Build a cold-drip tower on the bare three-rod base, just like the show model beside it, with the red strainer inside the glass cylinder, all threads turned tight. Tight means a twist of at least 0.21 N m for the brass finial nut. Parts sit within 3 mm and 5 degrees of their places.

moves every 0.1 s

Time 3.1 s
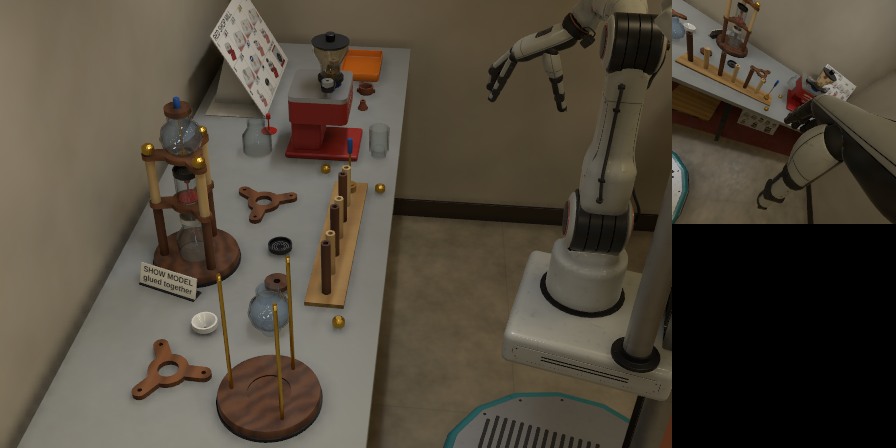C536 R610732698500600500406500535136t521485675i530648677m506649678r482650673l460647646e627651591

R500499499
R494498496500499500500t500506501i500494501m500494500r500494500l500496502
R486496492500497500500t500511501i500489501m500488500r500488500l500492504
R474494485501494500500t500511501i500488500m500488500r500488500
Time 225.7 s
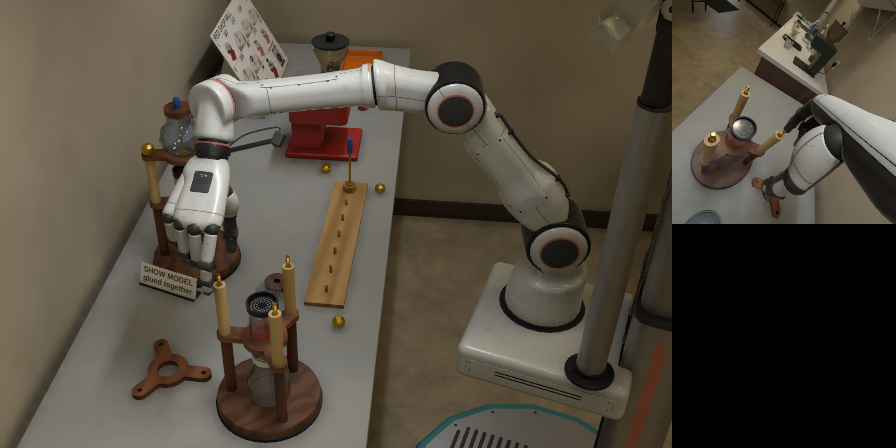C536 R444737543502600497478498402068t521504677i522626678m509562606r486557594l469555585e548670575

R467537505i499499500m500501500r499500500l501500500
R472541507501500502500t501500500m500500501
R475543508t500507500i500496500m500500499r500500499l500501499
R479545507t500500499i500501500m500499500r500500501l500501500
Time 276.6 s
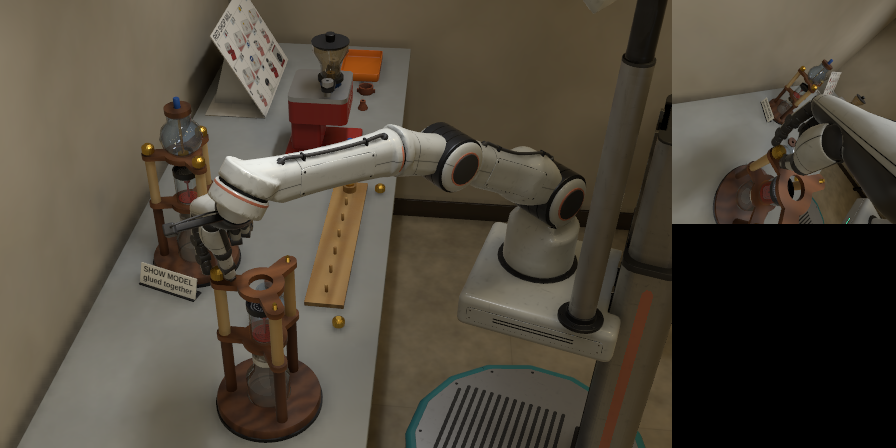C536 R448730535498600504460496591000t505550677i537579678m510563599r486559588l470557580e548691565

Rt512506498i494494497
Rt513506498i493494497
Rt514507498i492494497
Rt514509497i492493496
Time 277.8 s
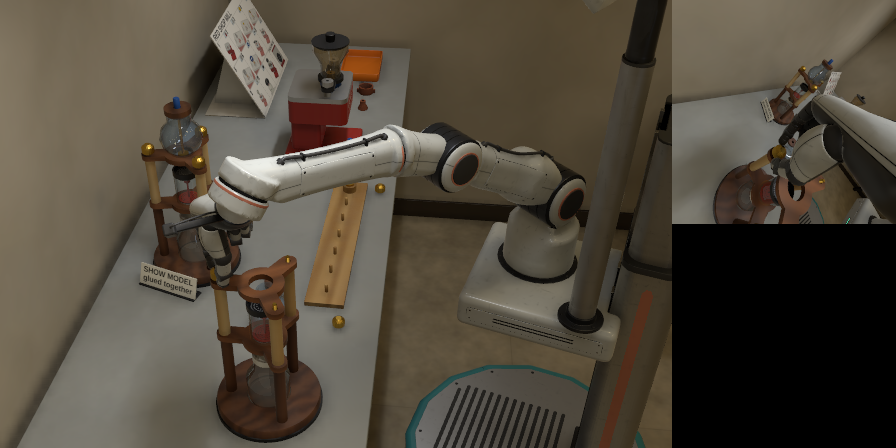C536 R448730535498600504460496591016t518539677i526590678m510563599r486559588l470557580e548691565

Rt483509500i515491500
Rt491510500i508491500
Rt501510500i500491499
Rt508511499i495490497
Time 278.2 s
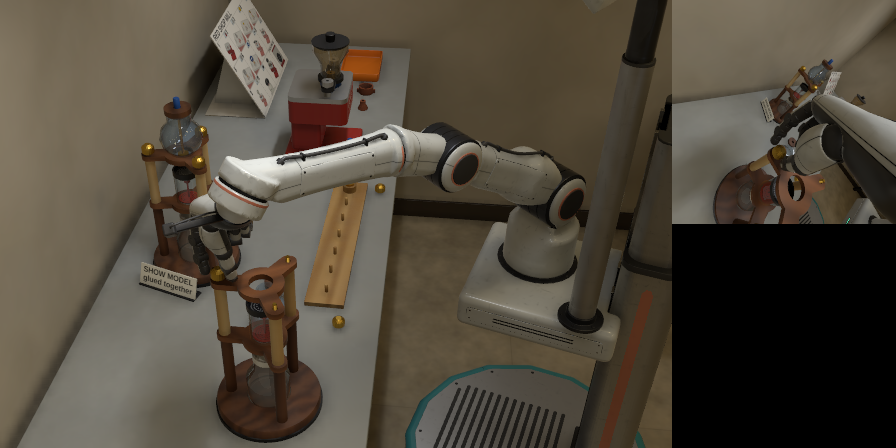C536 R448730535498600504460496591002t502549677i541581678m510563599r486559588l470557580e548691565

Rt509511499i494490497
Rt510506499i495493498
Ri495494498
Rt511505499i494494497
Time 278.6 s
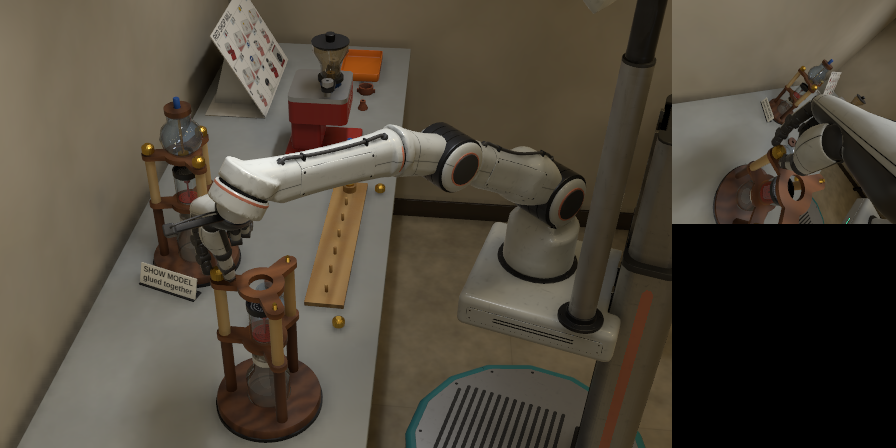C536 R448730535498600504460496591000t506550677i537579678m510563599r486559588l470557580e548691565

Rt512506498i493494497
Rt513507497i493494496
Rt514508497i493493496
Rt513510497i494492497
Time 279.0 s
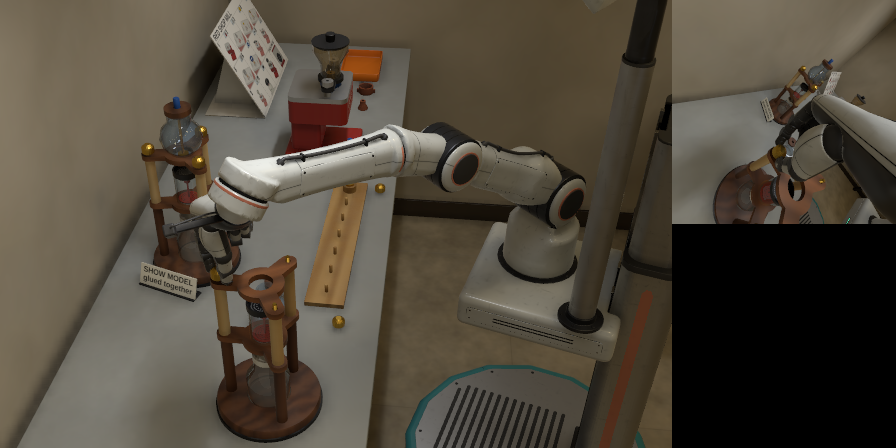C536 R448730535498600504460496591008t514545677i528584678m510563599r486559588l470557580e548691565

Rt511511497i495491497
Rt510512497
Rt504498500i498502500
Rt503496500i499505500
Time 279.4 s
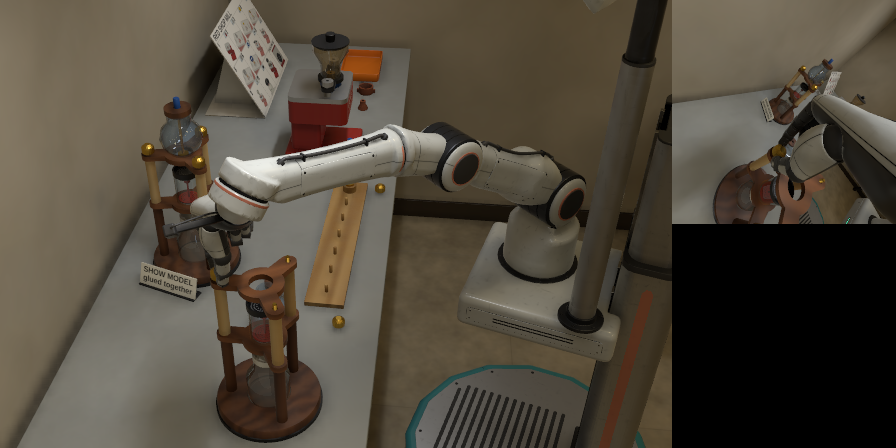C536 R448730535498600504460496591011t521543677i522586678m510563599r486559588l470557580e548691565

Rt500496500i500505500
Rt493499500i507502500
Rt485503500i514497500
Rt482508500i517492500
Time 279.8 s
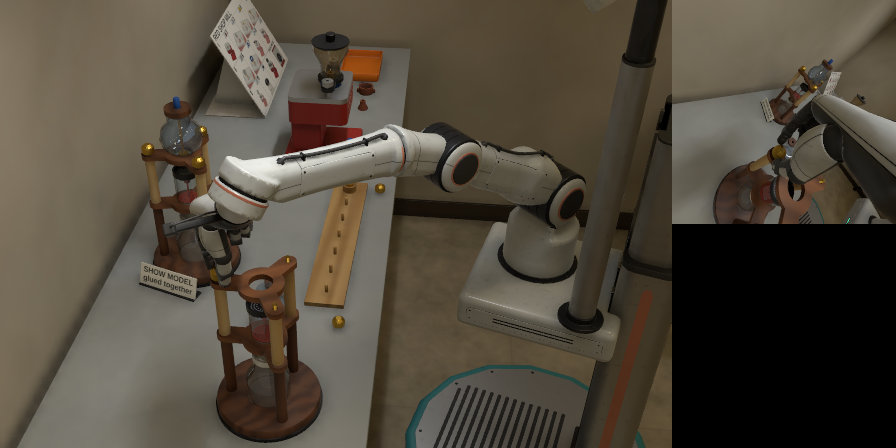C536 R448730535498600504460496591015t514540677i530589678m510563599r486559588l470557580e548691565

Rt487510500i511491500
Rt497510499i503491499
Rt505511499i496490498
Rt509511499i494489497
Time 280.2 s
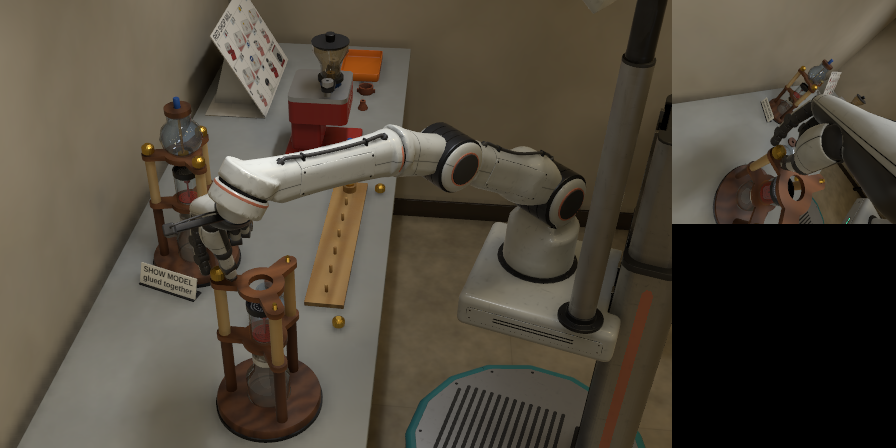C536 R448730535498600504460496591000t503551677i539578678m510563599r486559588l470557580e548691565

Rt510506500i495493498
Rt510506499
Rt511506499i494494497
Rt512506498i493494497
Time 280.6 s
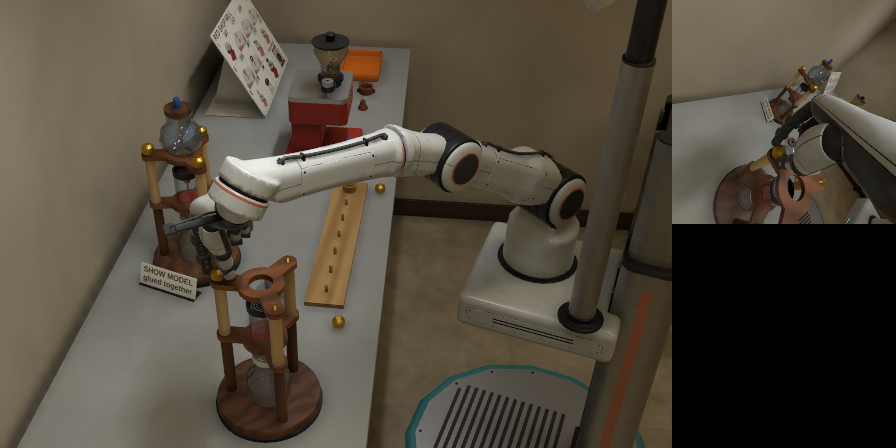C536 R448730535498600504460496591001t506549677i536579678m510563599r486559588l470557580e548691565

Rt514506498i493494497
Rt514508497i493493496
Rt514509497i493492496
Rt514511497i494491496
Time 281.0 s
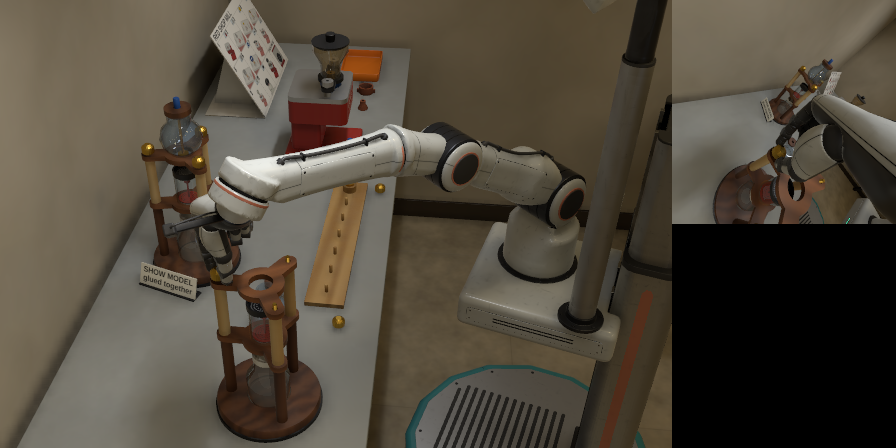C536 R448730535498600504460496591009t513544677i528585678m510563599r486559588l470557580e548691565

Ri497490497
Rt505500500i498501500
Rt503497500i499504500
Rt502496500i499504500
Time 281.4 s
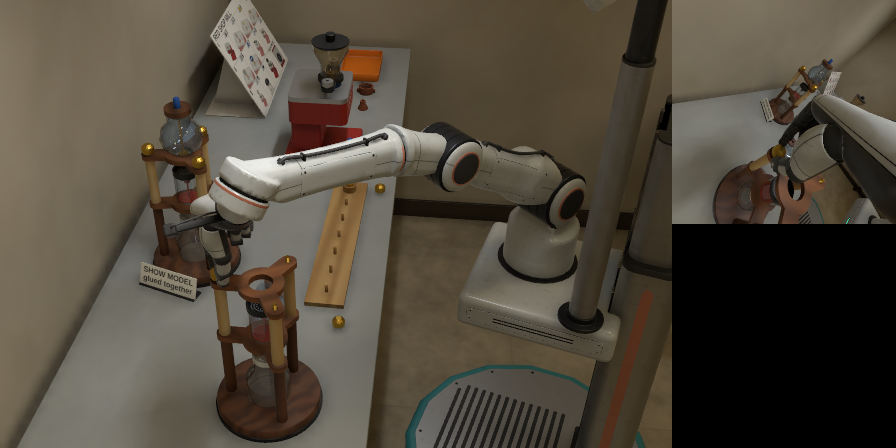C536 R448730535498600504460496591013t521541677i522588678m510563599r486559588l470557580e548691565

Rt497498500i504503500
Rt488501500i511499500
Rt482507500i516494500
Rt484510500i515491500
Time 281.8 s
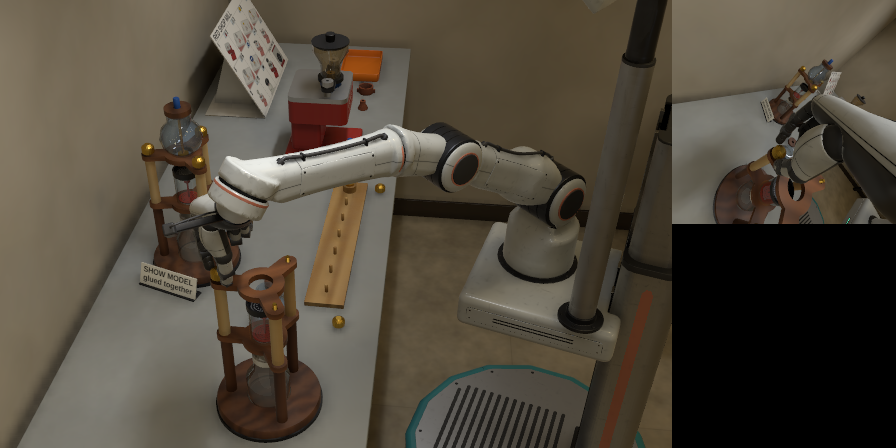C536 R448730535498600504460496591013t510541677i534588678m510563599r486559588l470557580e548691565

Rt493510499i507491499
Rt503510499i499490498
Rt508511499i493489497
Rt510507500
